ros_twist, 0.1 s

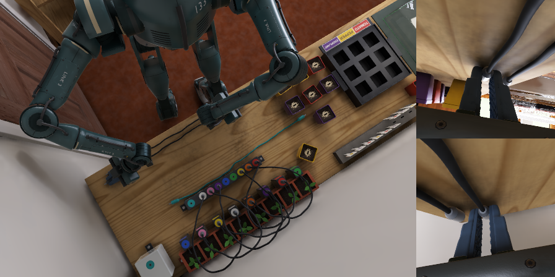R 450 -406 15, 16 -76 -64, 98 20 0, 11. L 333 153 15, -16 74 -65, -98 -20 0, 11. Base. Camera 563 -92 1040, -13 7 -99, 34 94 2

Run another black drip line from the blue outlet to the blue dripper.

right_twist: {linear: {x: 0.000, y: 0.000, z: 0.000}, angular: {x: 0.00, y: 0.00, z: 0.00}}
right_gripper: {position: 0.000}
left_twist: {linear: {x: 0.000, y: 0.000, z: 0.000}, angular: {x: 0.00, y: 0.00, z: 0.00}}
left_gripper: {position: 0.000}
cmd_vel: {linear: {x: 0.000, y: 0.000}, angular: {z: 0.00}}
